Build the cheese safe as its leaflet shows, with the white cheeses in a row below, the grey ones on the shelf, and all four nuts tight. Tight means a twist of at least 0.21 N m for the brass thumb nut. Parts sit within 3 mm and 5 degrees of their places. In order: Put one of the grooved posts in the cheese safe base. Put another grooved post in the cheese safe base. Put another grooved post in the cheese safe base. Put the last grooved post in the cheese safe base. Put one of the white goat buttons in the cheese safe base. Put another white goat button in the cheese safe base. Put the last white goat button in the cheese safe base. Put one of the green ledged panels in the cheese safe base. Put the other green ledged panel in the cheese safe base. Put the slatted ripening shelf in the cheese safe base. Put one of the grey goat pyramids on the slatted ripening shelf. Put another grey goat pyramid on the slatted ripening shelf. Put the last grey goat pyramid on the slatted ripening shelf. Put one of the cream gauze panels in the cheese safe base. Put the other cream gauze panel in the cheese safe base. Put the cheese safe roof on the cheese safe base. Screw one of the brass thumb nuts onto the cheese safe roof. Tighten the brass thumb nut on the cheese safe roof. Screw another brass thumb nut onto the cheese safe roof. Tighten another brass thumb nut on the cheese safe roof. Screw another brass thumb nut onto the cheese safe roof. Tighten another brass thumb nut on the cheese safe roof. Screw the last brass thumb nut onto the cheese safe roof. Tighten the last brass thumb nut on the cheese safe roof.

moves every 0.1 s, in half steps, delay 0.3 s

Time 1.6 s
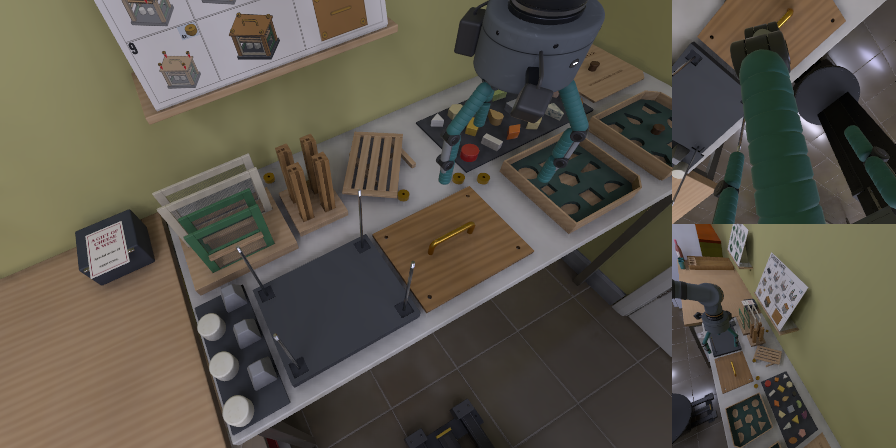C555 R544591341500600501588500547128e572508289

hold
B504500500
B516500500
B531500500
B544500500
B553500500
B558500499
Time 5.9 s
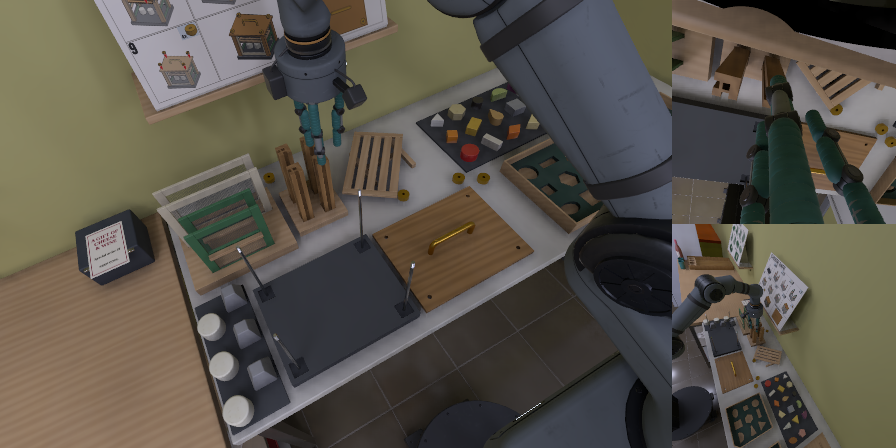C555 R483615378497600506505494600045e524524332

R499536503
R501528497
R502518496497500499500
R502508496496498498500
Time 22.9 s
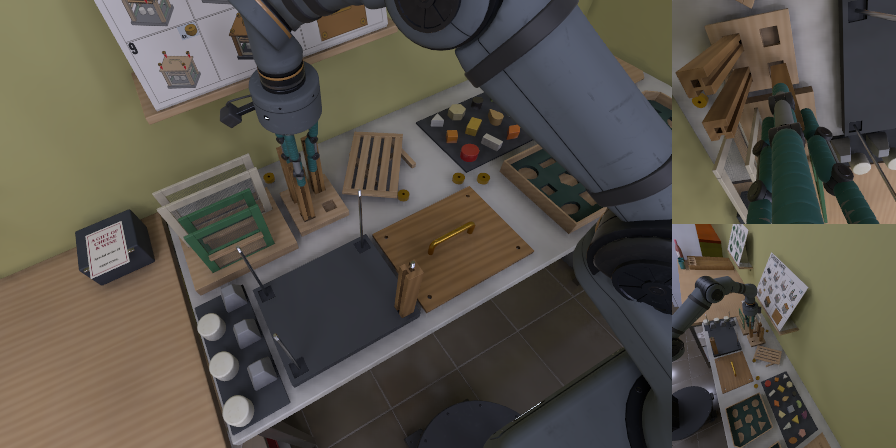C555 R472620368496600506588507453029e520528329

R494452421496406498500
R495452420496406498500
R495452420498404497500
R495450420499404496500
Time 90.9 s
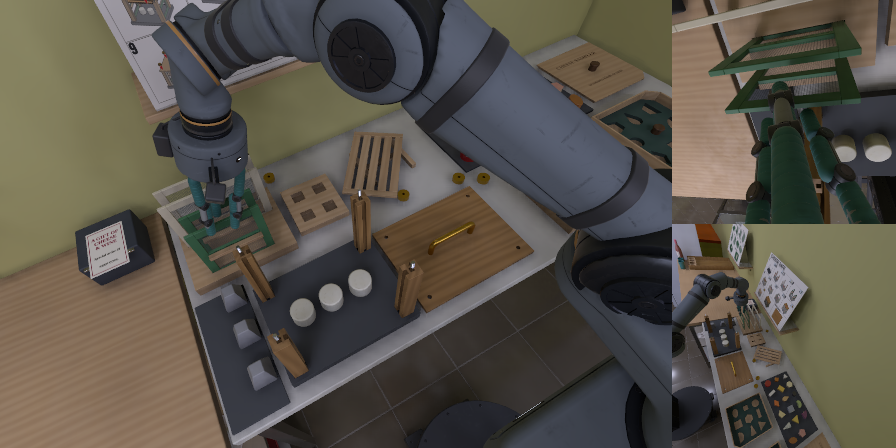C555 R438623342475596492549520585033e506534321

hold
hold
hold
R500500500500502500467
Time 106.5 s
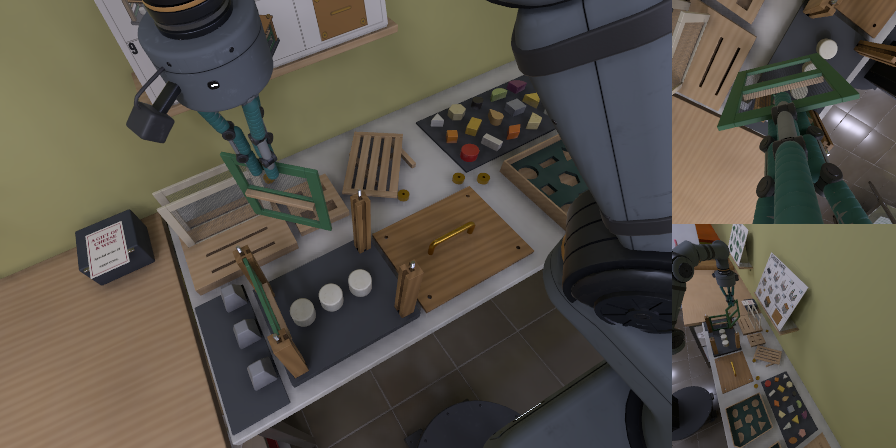C555 R471579334502599510598496517012e523508304

R603494504495550503500e594480498
R600500504493548504500
R591504505493544504500
R564506503496532501500
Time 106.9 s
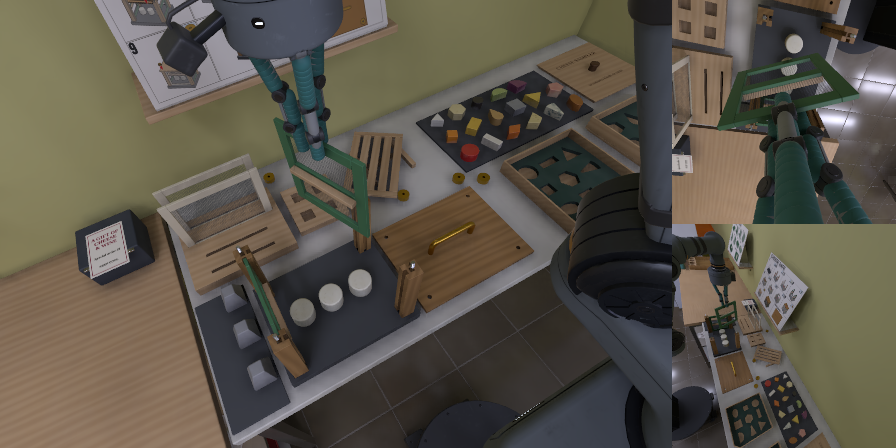C555 R489570332503600505598498481012e540502302

R537508502497522499500
R514506500
hold
hold
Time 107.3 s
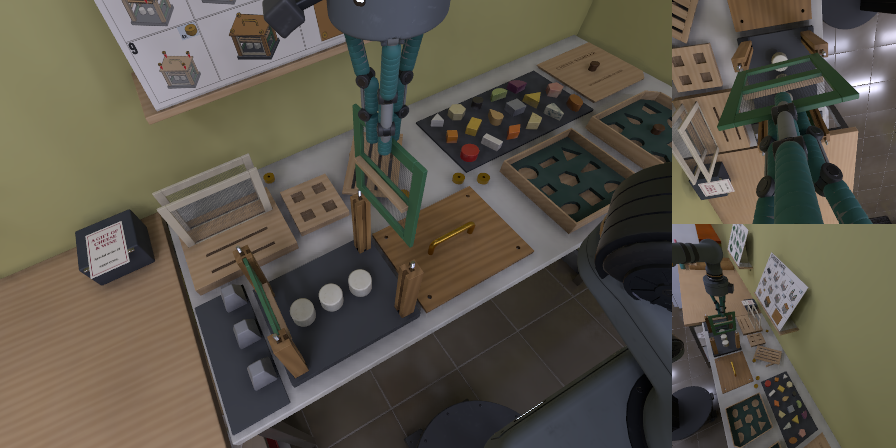C555 R508571333500600500588501452012e557499300

hold
R496500498
R491504497
R487510494
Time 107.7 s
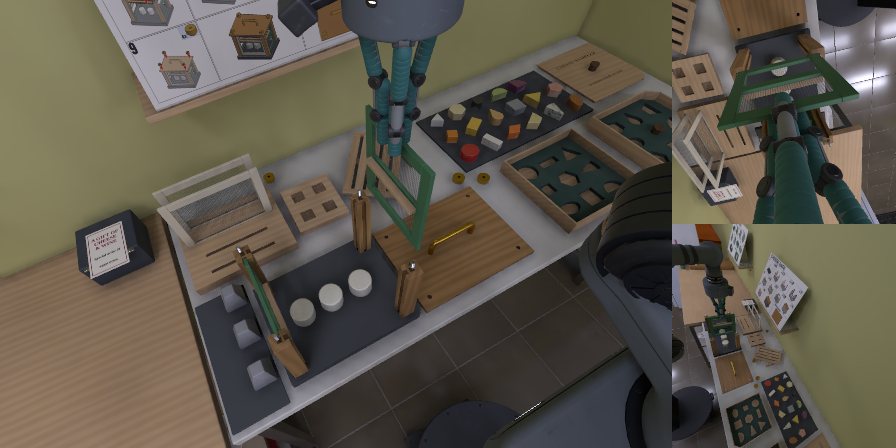C555 R510572333500600500585500447012e559499300

R487518494503502501500
R491524497
R496526498
R500524500498500501500
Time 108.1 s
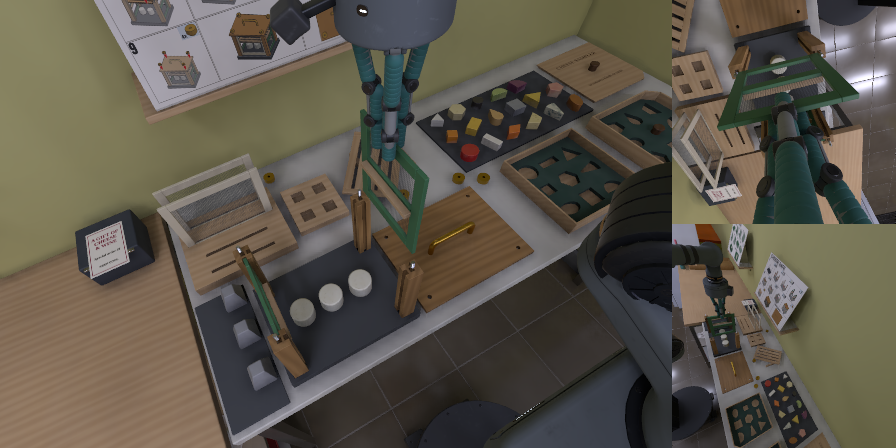C555 R508573332500600500585500447012e558499300

R501520502
R500514500
R499510498
R500506500
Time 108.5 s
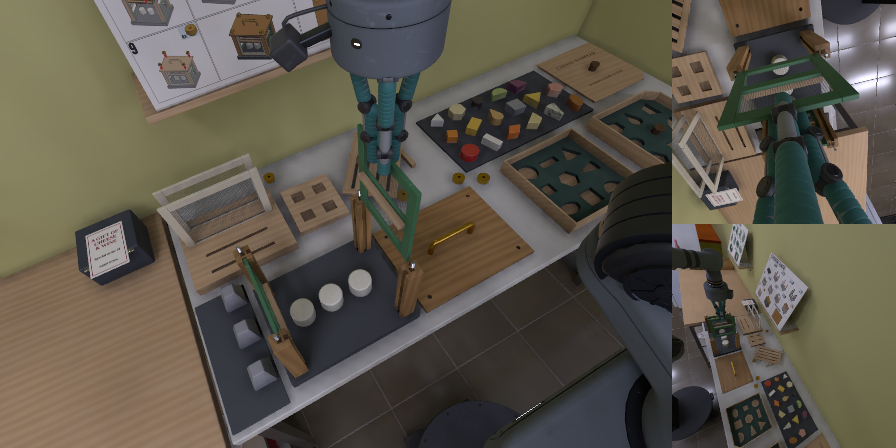C555 R507579332500600500585500447012e557499300

R500504500
hold
R500502500
hold
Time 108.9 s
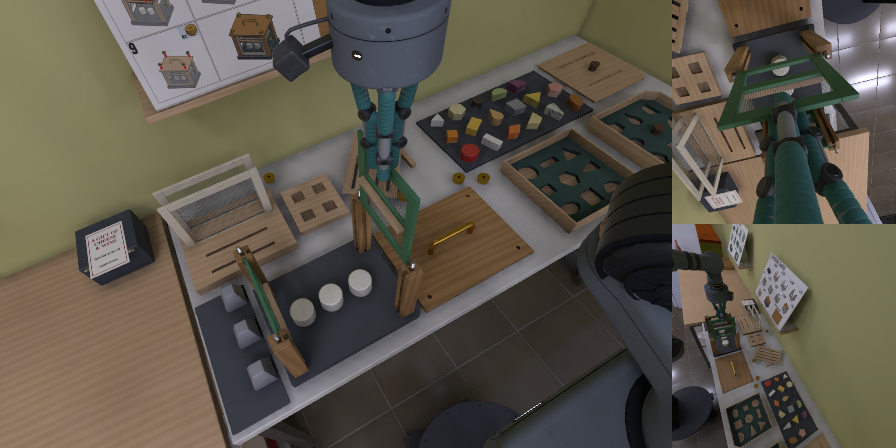C555 R507581332500600500585500447012e557499300

hold
R500512500
R500526500
R500548500
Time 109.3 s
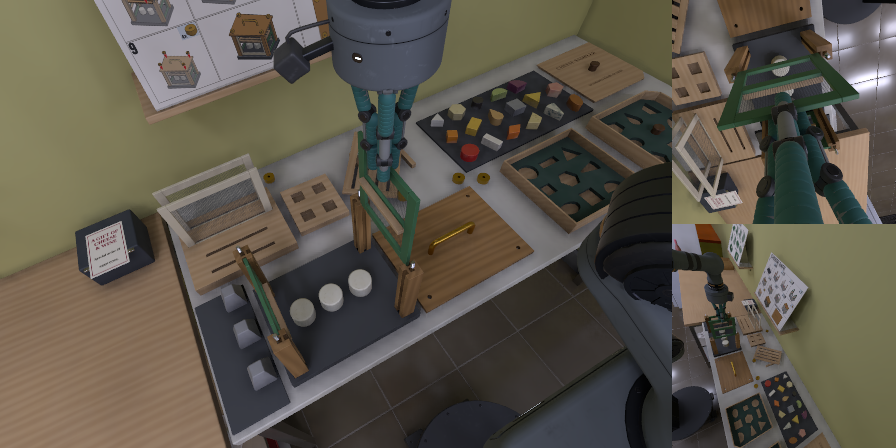C555 R507581332500600500585500447012e557499301

R503566501
R503578501
R500580500
R500580500
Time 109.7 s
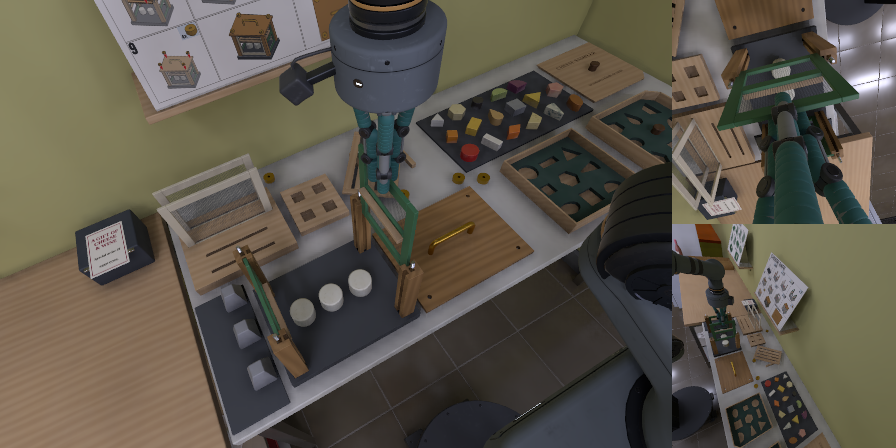C555 R507589332500600500585500447012e556499301

R502580499
R503570501
R501558502
R501542502
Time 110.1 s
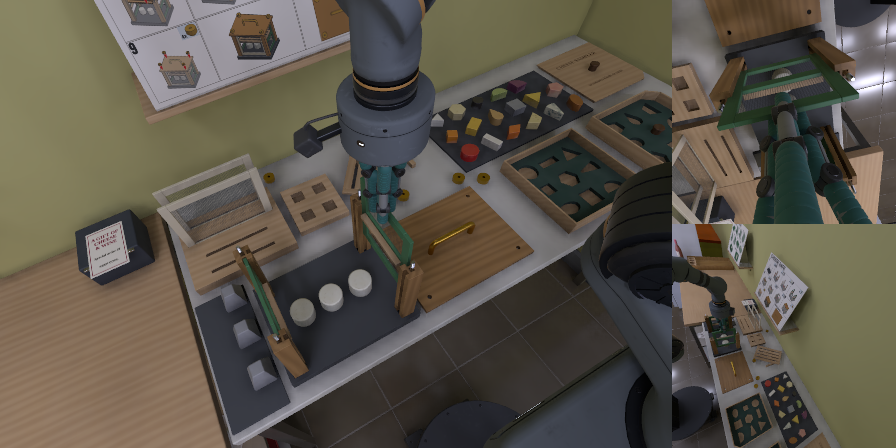C555 R507607332500600500585500447012e550501305

R501528502
R501516502
R501508502
R501504502
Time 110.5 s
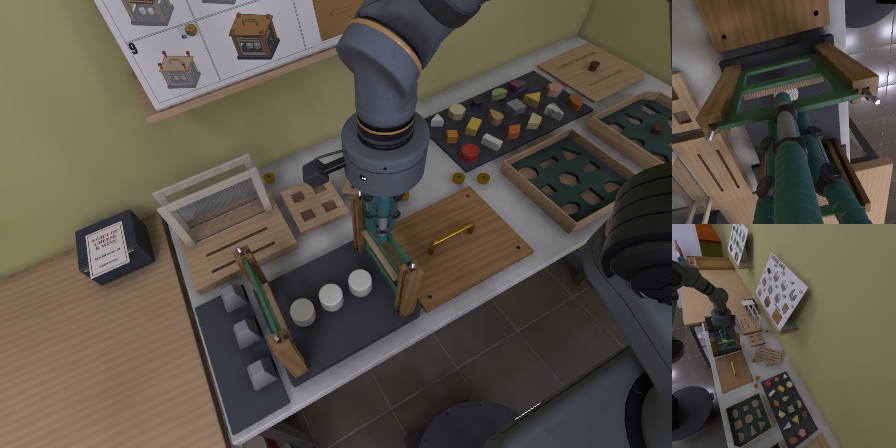C555 R507618332500600500585500447012e544504309

hold
hold
R500500500502500499514
R500500500502500499513
hold
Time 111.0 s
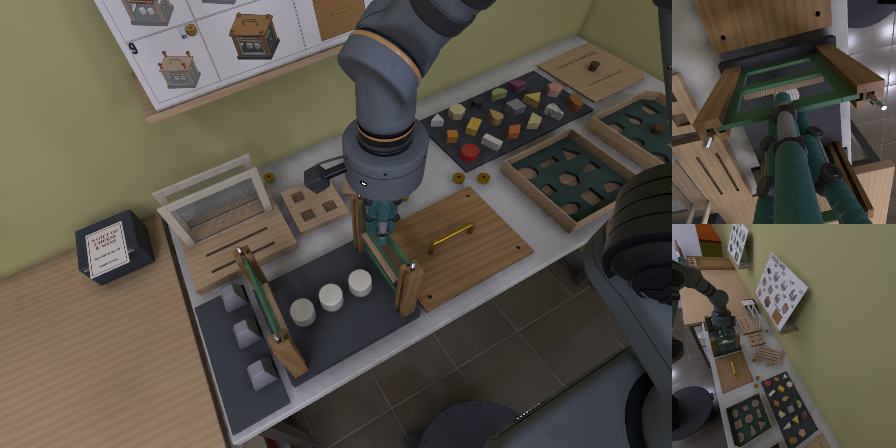C555 R507620332500600500585501447012e543505310

R500500500
hold
R500492500
R500482500
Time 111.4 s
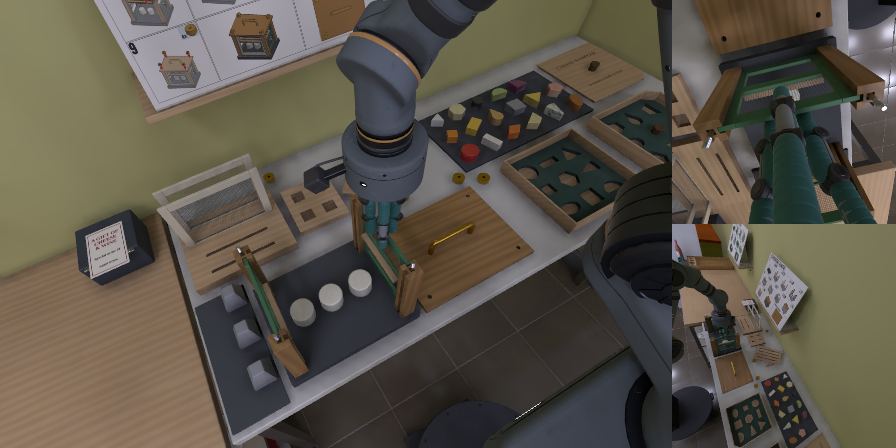C555 R507620332500600501585500447025e543505309

R500466500500498500500
R496454498498492501500
R488460493498470501500
R479478490499448498500
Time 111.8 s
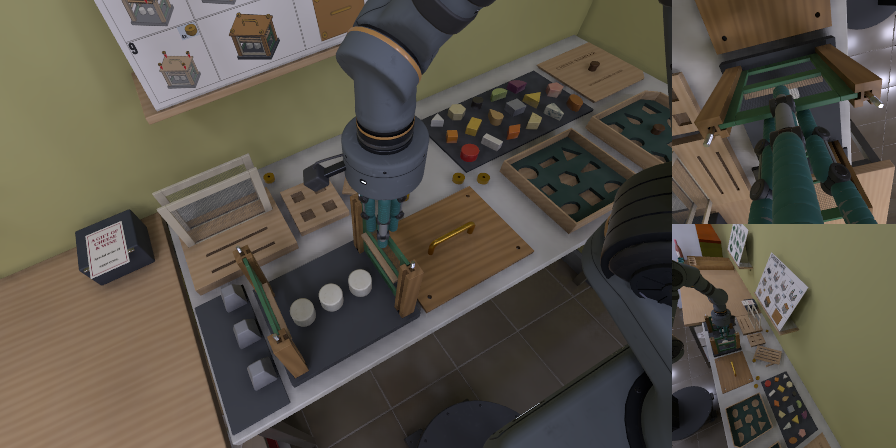C555 R507618332500600501585501447025e544504309

R470506484499424498500
R464528481500408500500
R461538480500400500500
R463538479500400500500
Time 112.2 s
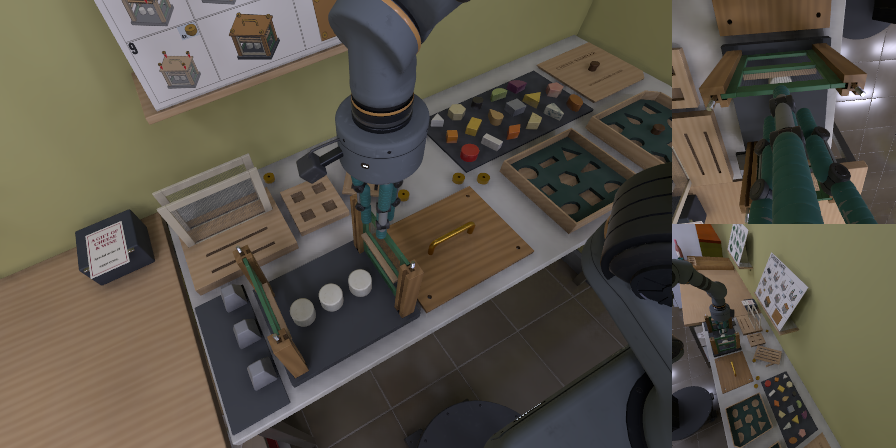C555 R505610331499600500594501466025e547502306

R464540481498400501500
R466542481498398501500
R470546484498398501500
R472548487498400501500
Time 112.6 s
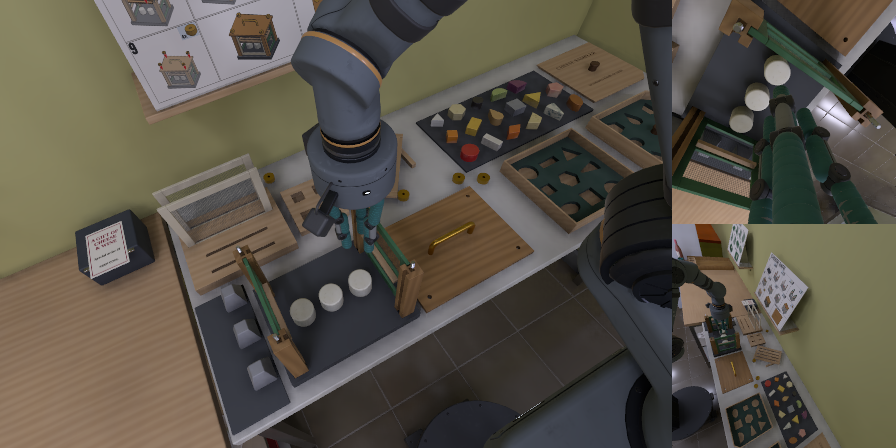C555 R497617326500600500593499537025e538506307

R472548487498400501500
R474548486499400503500e469536504
R476546485499402503500e469532501
R478542488498410501500e465530501
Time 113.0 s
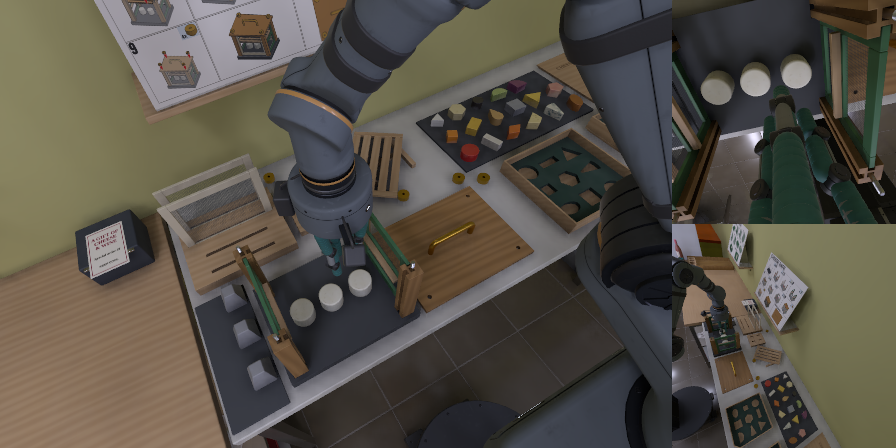C555 R490627323501600500542500591025e528511308

R480532491500432500500
R487522494501456502500
R496510498499478503500
hold
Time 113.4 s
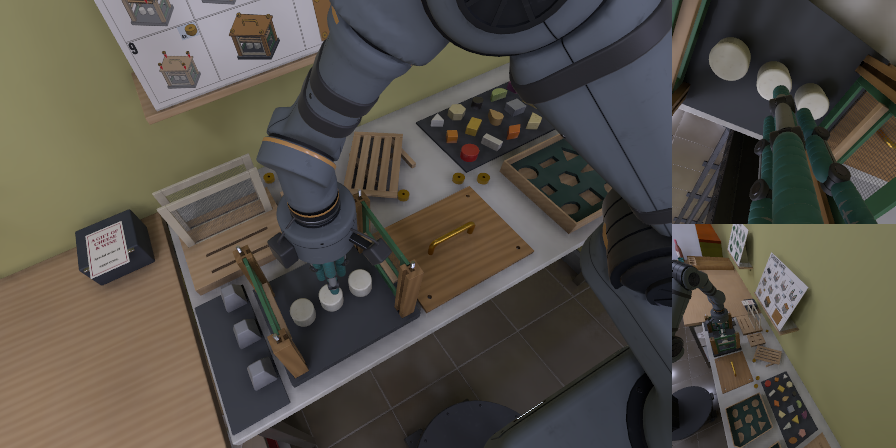C555 R485637320501600500472500596025e520518308

R500498500500500500500
hold
hold
R500508500500500500534
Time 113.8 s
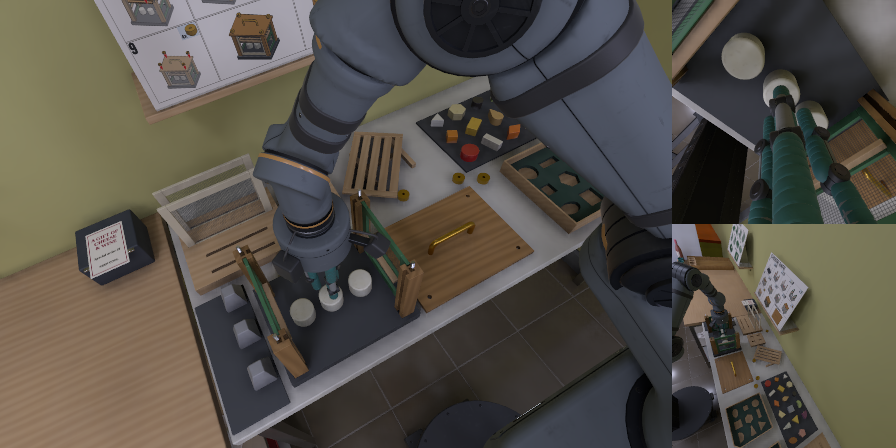C555 R483640319500600500453500588025e518520308

R500518500
R499530498
R501540497
R499542498
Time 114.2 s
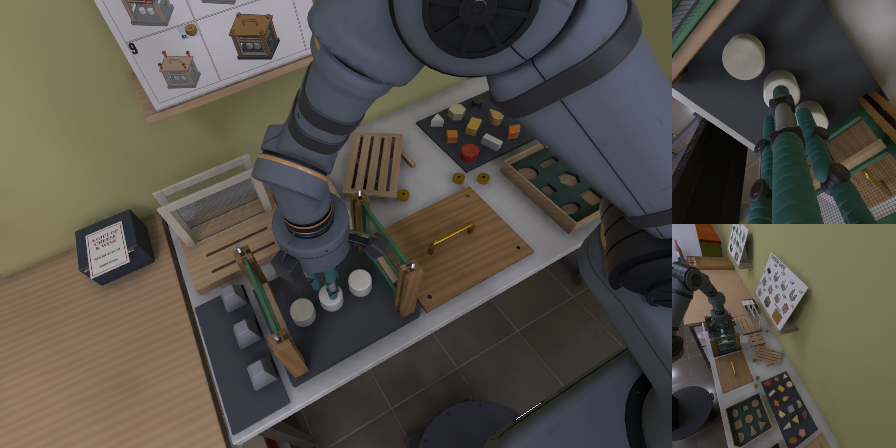C555 R483641319500600500453500588025e518520308

R500536500
R500524500
R502514499
R500506500
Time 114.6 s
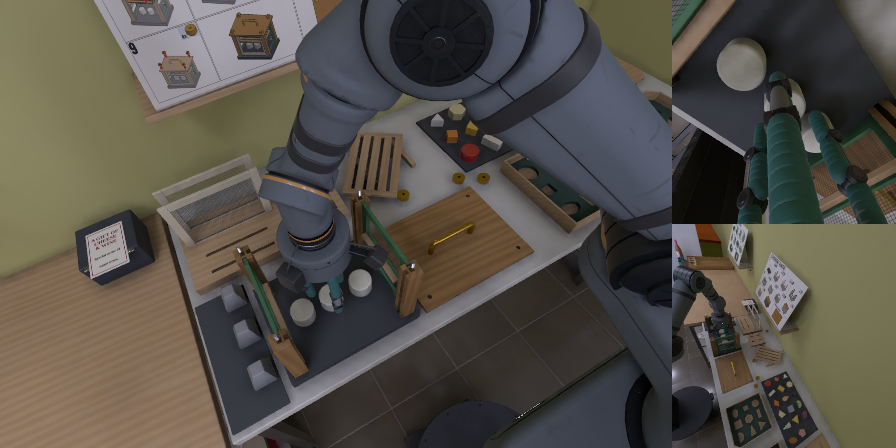C555 R483649319501600500453500588056e513525309

hold
hold
hold
R501500502500500500482
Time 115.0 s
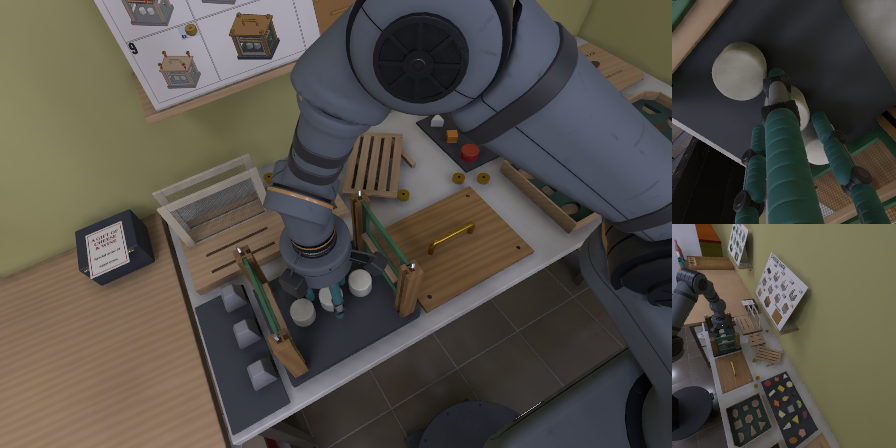C555 R483652318500600500453500588059e512528310

hold
hold
R502500499
hold
hold
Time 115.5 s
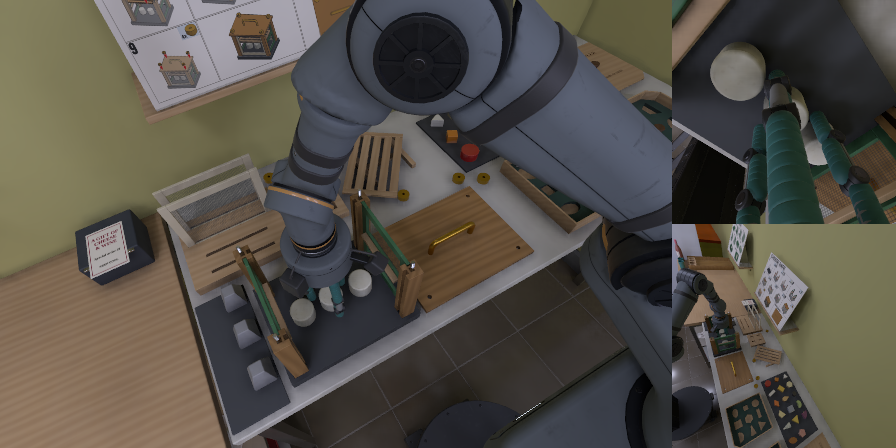C555 R483652319500600500453500588052e512528310

R500496500500500500496
hold
R502496499
R504498499
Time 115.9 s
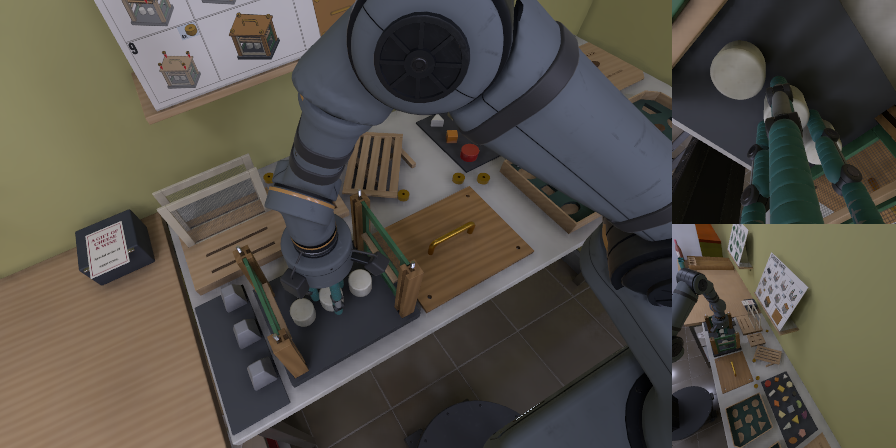C555 R483653319500600500453500588043e512528310

R503502501
R500504500
hold
hold
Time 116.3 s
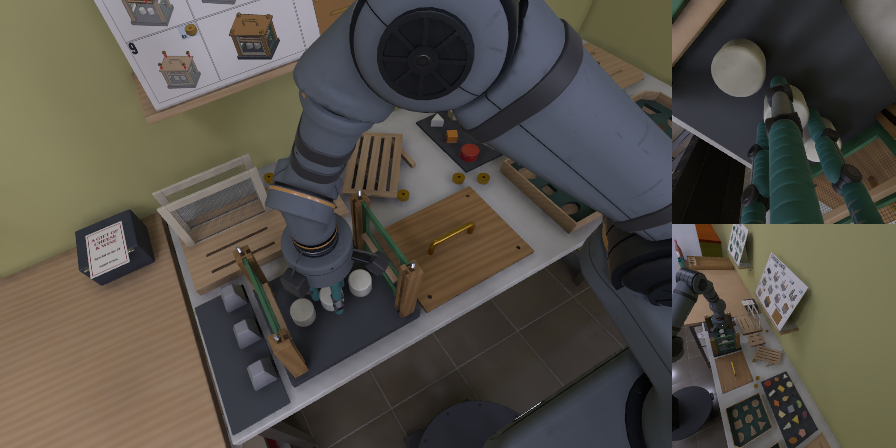C555 R484652319500600500453500588043e512527310

R500500500
hold
R500500500500500500515
R500500500500500500508
hold
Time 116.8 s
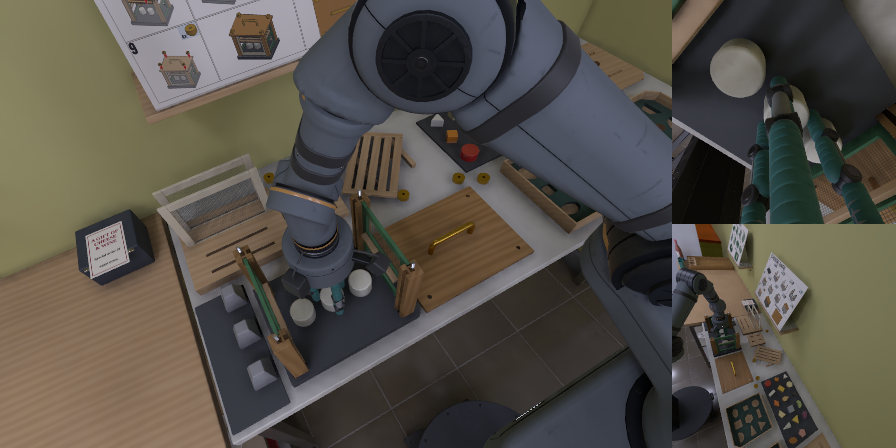C555 R484652318500600500453500588043e512528310

hold
hold
R500492500
R501482502
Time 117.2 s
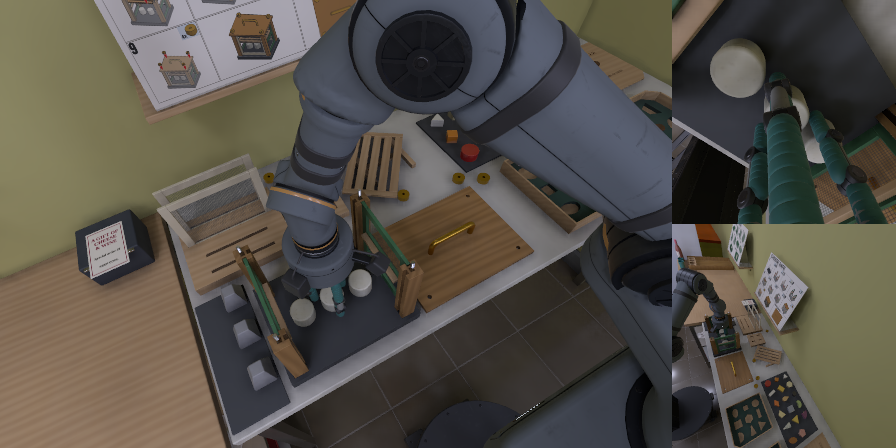C555 R484652318500600500453500588051e512528310

R503460505499502503500
R508438512
R513418523501502504500
R516408532500502507500
R521404539499502510500
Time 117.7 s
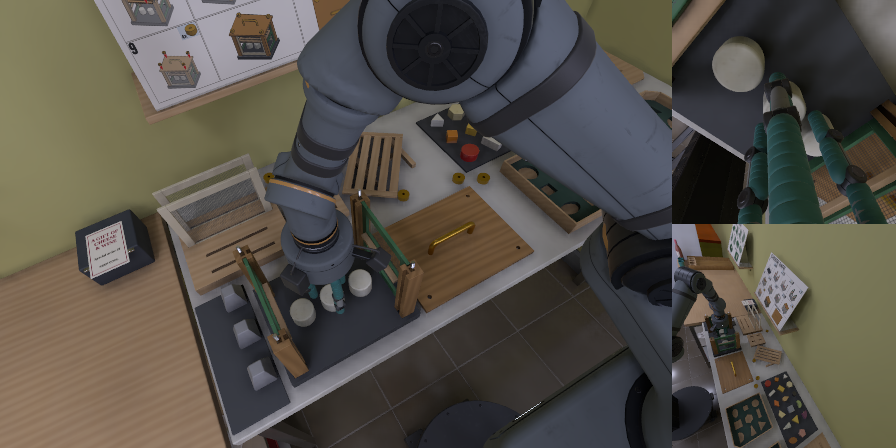C555 R484648319499600500453500588051e515524309

R525402541499502510500
R523402542501502509500
R522408545501504509500
R527426556501504509500
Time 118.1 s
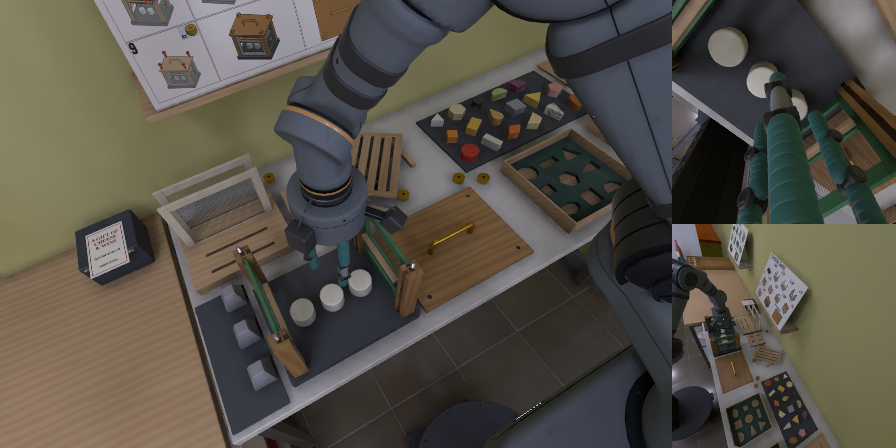C555 R487629325493600500455497589051e530513310

R536446567498502508500
R544470581498502508500
R548490593499504510500
R552502595502504511500
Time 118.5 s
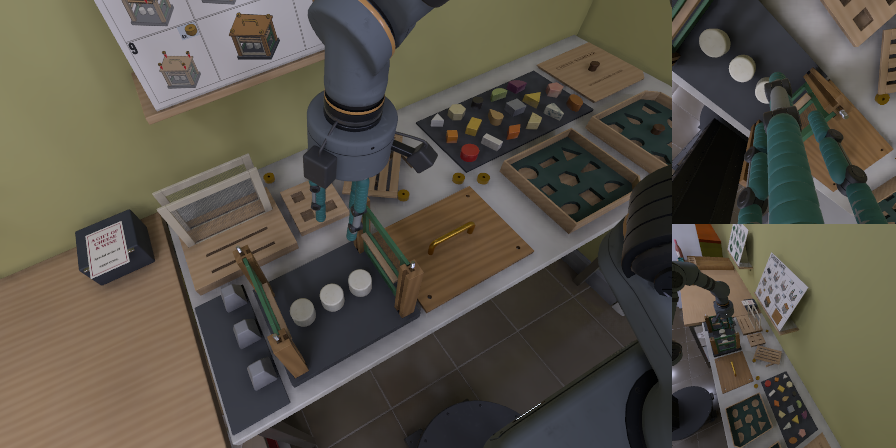C555 R493609335486599502457492590051e547505310

R551510593502502511500
R547526586502502511500
R544544581502504511500
R540560576502504511500
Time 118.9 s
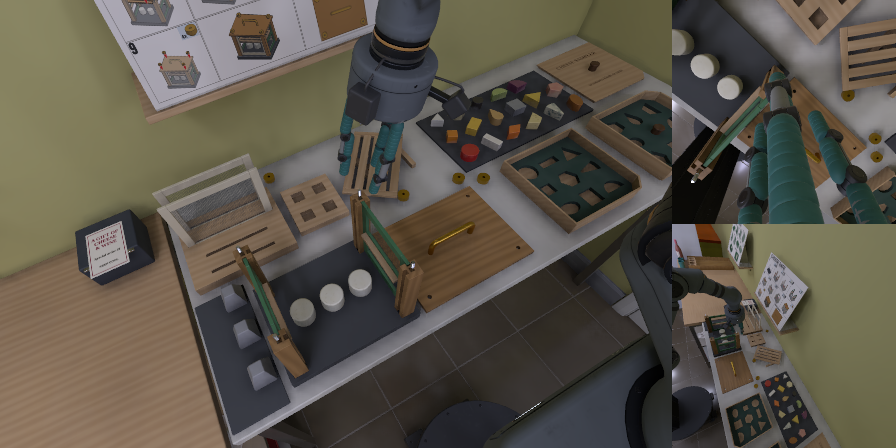C555 R503606354479598501459490591051e556505317

R537572571502504511500
R538578569502504511500
R538578569505504511500
R537578571505504511500
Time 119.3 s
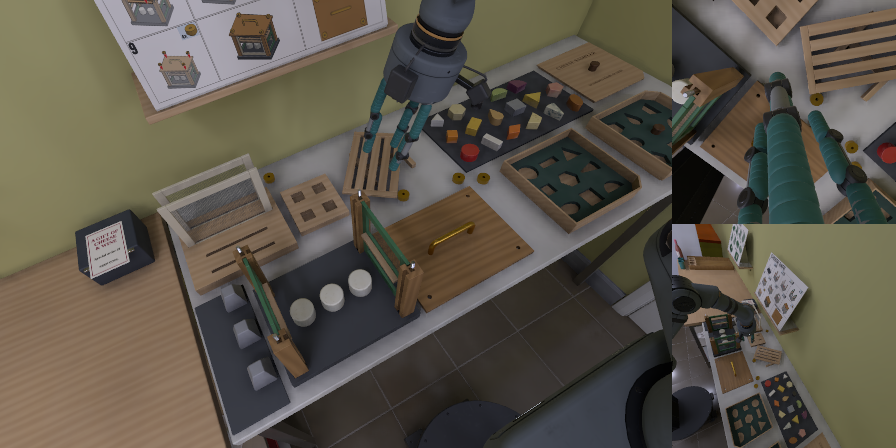C555 R513614372472596502462486591051e561512329

R536576570503504512500
R534574566502504511500
R533568562504502509500
R523552547503502508500
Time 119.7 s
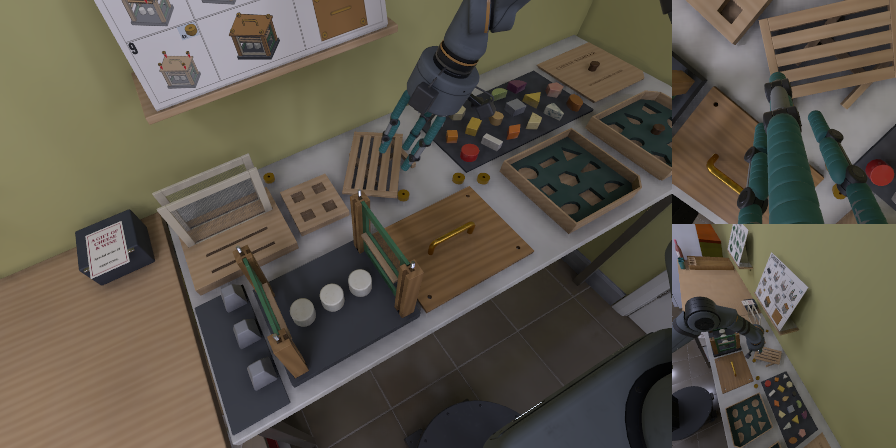C555 R521631387465593504465483592051e566524343

R515534531503502505500
R504516514
hold
hold
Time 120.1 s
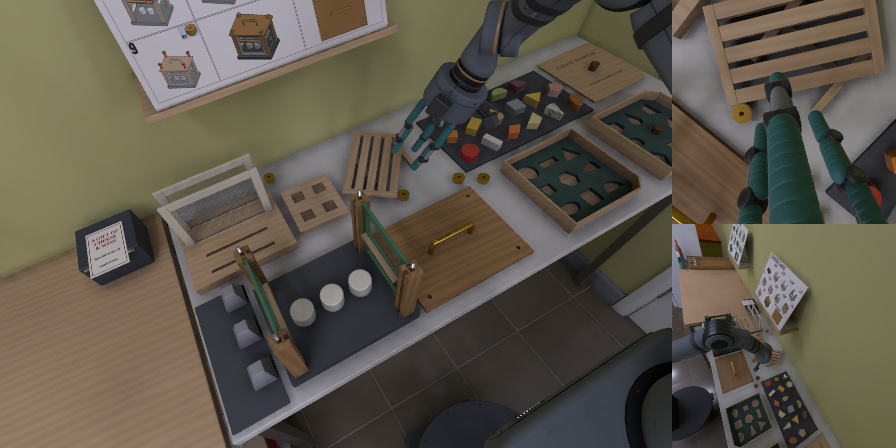C555 R529645400458591505468480593051e572539354

hold
R498508501500500500488
R496516501
R488530500
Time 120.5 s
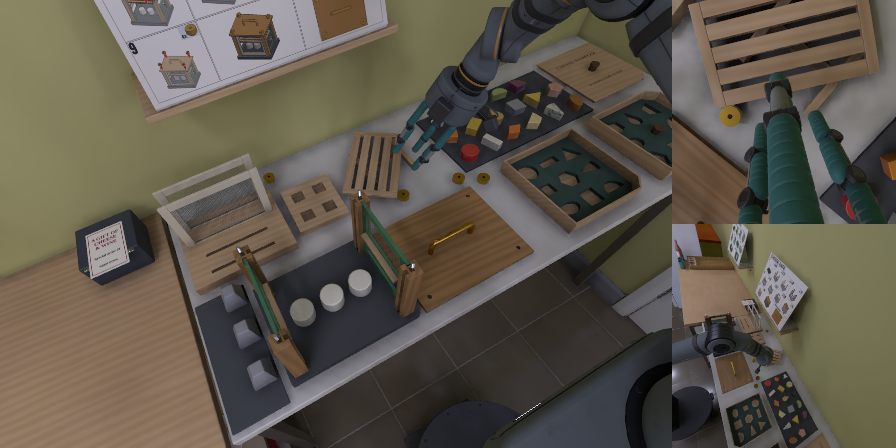C555 R529647402458590506468479592051e572541355

R484538501
R482540502
R483536504
R487528502
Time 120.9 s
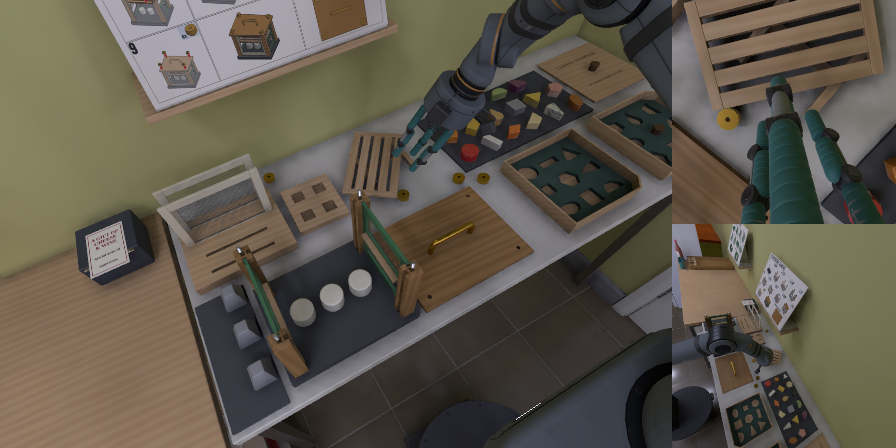C555 R528651402458590506468479592040e571544356

R491520501
R494512502
R496506501
R498504501
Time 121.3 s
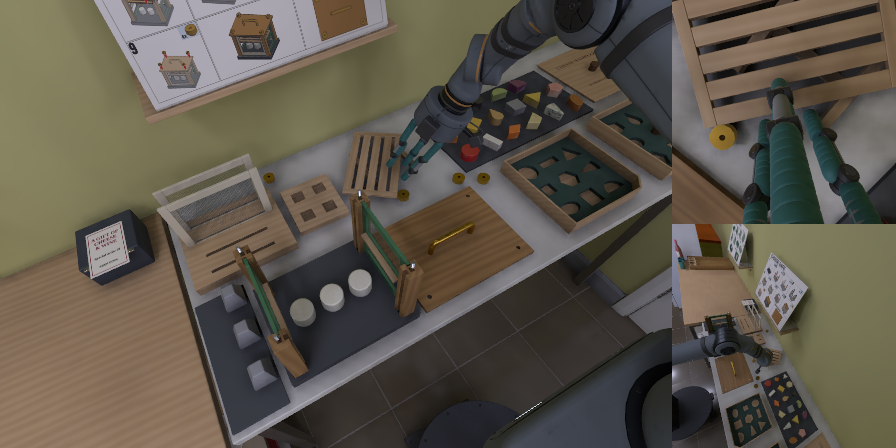C555 R525659402458590506468479592039e568550358

hold
hold
R500504500500500500461
hold
hold
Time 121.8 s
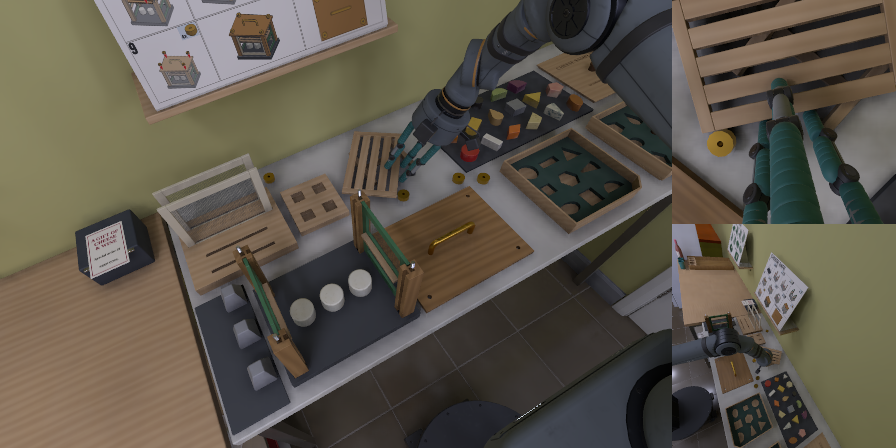C555 R524660402457590507468478592039e568552358

hold
hold
hold
hold
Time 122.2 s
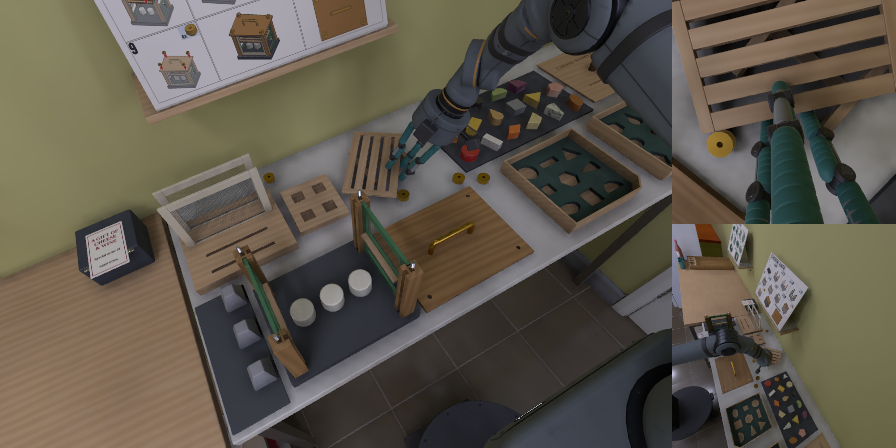C555 R524660402457590507468478592032e568552358

hold
R501504497499500498500
hold
hold
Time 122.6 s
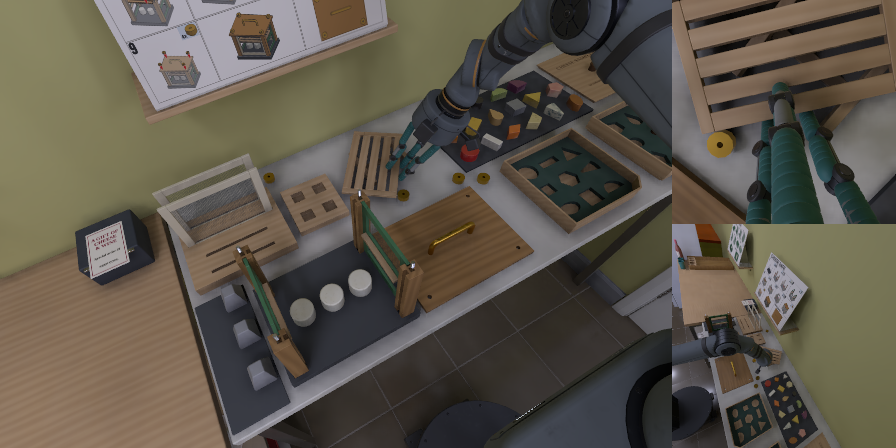C555 R524660402457590507469478592031e568552358

R502502499
R501498497
R501490497
R501482494
R503478493
R505478492
R503478491
